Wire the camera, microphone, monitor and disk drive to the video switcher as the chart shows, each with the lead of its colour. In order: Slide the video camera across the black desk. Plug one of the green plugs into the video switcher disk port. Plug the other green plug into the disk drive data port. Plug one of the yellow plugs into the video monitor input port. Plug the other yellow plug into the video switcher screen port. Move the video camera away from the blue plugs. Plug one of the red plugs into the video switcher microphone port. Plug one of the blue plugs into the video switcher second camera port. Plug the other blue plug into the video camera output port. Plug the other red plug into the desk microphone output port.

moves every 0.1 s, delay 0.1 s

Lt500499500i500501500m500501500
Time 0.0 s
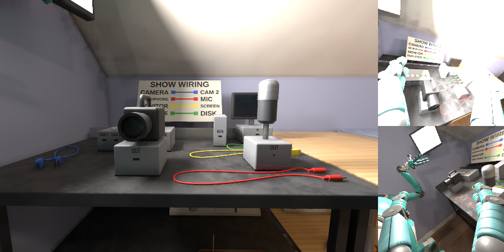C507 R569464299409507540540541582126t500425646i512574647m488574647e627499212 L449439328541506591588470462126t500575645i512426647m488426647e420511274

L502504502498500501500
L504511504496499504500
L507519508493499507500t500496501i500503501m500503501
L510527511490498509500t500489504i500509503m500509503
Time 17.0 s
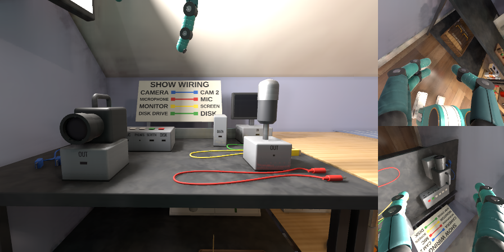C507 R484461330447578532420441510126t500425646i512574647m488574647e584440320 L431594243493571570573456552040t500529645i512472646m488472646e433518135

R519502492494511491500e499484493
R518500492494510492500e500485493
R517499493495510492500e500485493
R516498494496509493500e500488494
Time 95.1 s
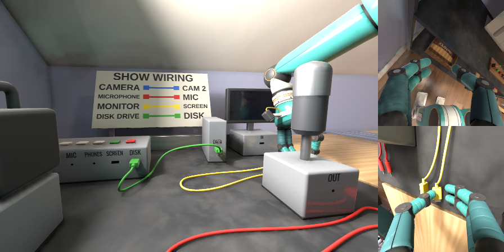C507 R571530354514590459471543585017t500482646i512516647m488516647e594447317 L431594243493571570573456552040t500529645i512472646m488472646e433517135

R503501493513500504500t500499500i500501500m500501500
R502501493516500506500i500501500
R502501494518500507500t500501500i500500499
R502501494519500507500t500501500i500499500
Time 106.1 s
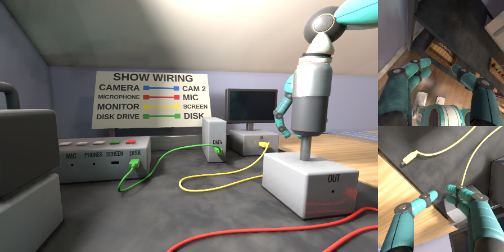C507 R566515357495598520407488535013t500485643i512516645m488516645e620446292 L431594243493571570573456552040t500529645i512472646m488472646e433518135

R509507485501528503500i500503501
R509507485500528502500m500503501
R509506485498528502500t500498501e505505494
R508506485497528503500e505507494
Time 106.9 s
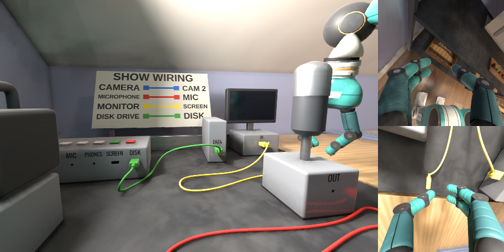C507 R574520344505598519462484591022t500480645i512519646m488519646e625450284 L431594243493571570573456552040t500529645i512472646m488472646e433517135

R503503495498509501500
R501501498499504501500
hold
hold
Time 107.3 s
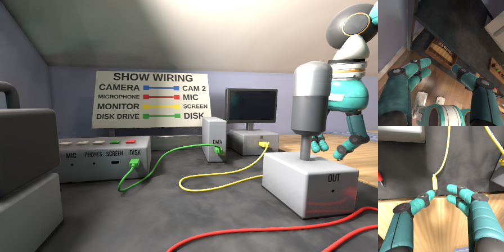C507 R575521342507599516477486596022t500480645i512519646m488519646e625450283 L431594243493571570573456552040t500529645i512472646m488472646e433517135

R500503497506500502500t500503499i500498500m500499500
R500506493513500506500t500510497i500493498m500494498
R501508489518500509500t500505500i500495500m500496500
R501510488520500509500t500502500i500498500m500498500
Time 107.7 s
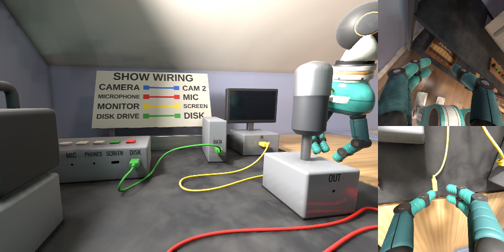C507 R575522340503597525478477595017t500483645i512517646m488517646e628452277 L431594243493571570573456552040t500529645i512472646m488472646e433517135

R500513489519500509500t500510496i500492497m500492497
R499514490517499508500t500500501i500499500m500499500
R499512494510499504500t500510496i500492497m500493497e504500479
R499509498t500496503i500502502m500502502e501494497
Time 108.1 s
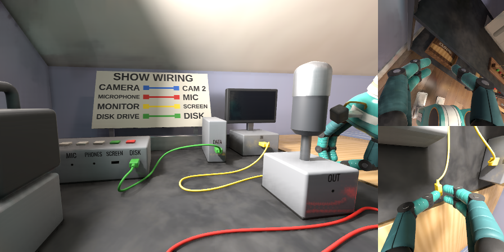C507 R574527337491586550483449584003t500491643i512511644m488511644e633458259 L431594243493571570573456552040t500529645i512472646m488472646e433517135

R499506500t500504499i500498500m500498500e500496503
R500502500500500500500t500512494i500490496m500490497e500498501
R501500500t500500501i500500501m500501500
Rt500493503i500503502m500503502
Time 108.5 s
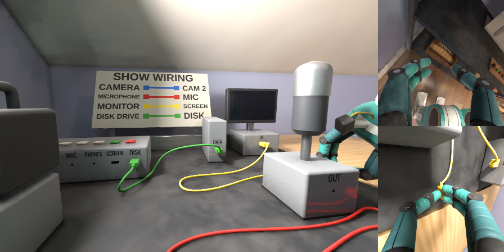C507 R574529336490584553483446583000t500494642i512509645m488509644e633457258 L431594243493571570573456552040t500529645i512472646m488472646e433517135

Ri500506503
Ri500505503
R500503500i500503502
R500504501t500498501i500503501m500501501e499495504
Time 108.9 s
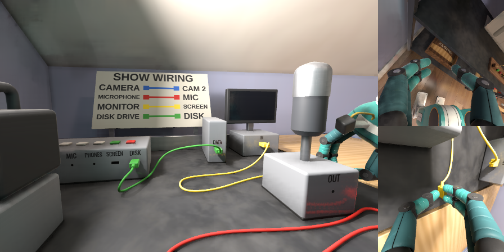C507 R574529336490584553483446583007t500488645i512512647m488512646e633457258 L431594243493571570573456552040t500529645i512472646m488472646e433518135

R500504502m500501500
R499504503498500500500t500497500i500502499m500501500
R499503505496500500500
R499503506494500499500t500497500i500502499m500501500
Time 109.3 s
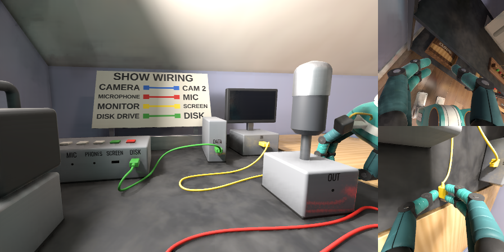C507 R574530337490584553483446583012t500486646i512516648m488515647e633455260 L431594243493571570573456552040t500529645i512472646m488472646e433517135

R499503506491500498500m500501500
R499503506488500498500t500498500i500501500m500501500
R499503507485500497500
R499503507483500496500t500498500
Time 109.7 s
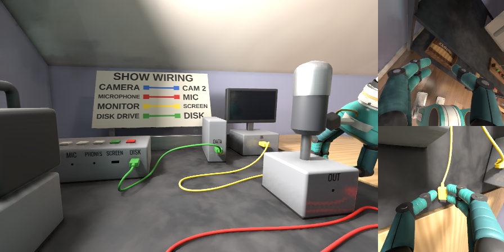C507 R574530339491590542482457588018t500483646i512519647m488518647e631453268 L431594243493571570573456552040t500529645i512472646m488472646e433517135

R498503507482500496500i500500499
R498503507481500496500t500497500m500500499
R498503507481500496500t500496501
R498504506482500497500
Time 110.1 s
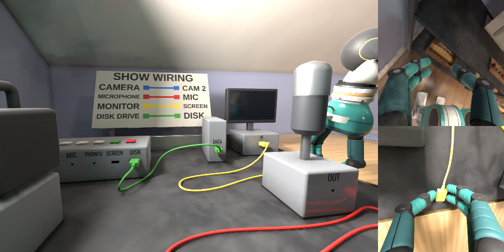C507 R573531341497598517480482596018t500483645i512518646m488518647e626450282 L431594243493571570573456552040t500529645i512472646m488472646e433517135

R499503504488500498500m500500501
Ri500500501
R500501500
hold
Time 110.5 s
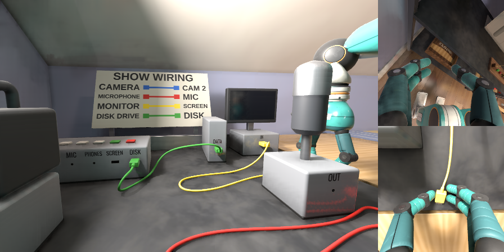C507 R573532342500600500480500598020t500481645i512519646m488518647e621448291 L431594243493571570573456552040t500529645i512472646m488472646e433517135

Ri500499500
hold
R500501500500501501500t500496501i500502500m500503500
R502501500499505506500m500504500
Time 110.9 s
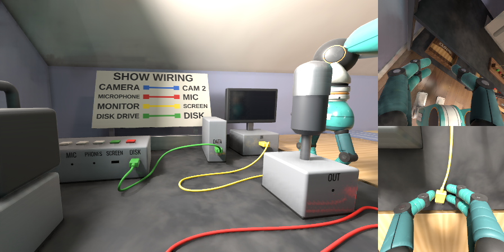C507 R573532342500600500480500598020t500481645i512518647m488518647e621448291 L431594243493571570573456552040t500529645i512472646m488472646e433517135

R504500500499509512500t500495500m500504499
R505500499499511514500m500504499
R505500500499510514500t500497500
R503500500500506509500t500499500
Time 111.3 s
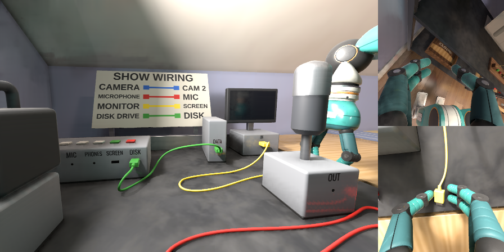C507 R574532342486599499491500600027t500476646i512520647m488521646e623449286 L431594243493571570573456552040t500529645i512472646m488472646e433517135

R501500500t500502500
R500500500500501501500t500503500m500500501
Rt500504500i500495500m500499501
R500500500t500505500i500494500m500497501
